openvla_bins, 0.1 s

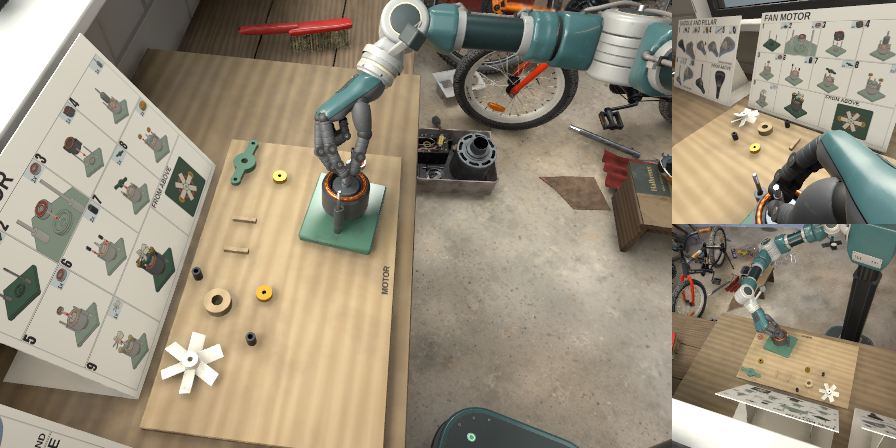R 17 -85 769, 10 97 24, -98 13 -14, 2, tips 15 38 124, 23 54 125, 7 55 125, -10 43 56, -22 42 51. Camera 721, 3 -56 -83

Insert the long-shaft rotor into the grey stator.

128 128 128 128 128 128 1 127 121 130 128 131 129 128 132 129 128 128 128 128 128 128
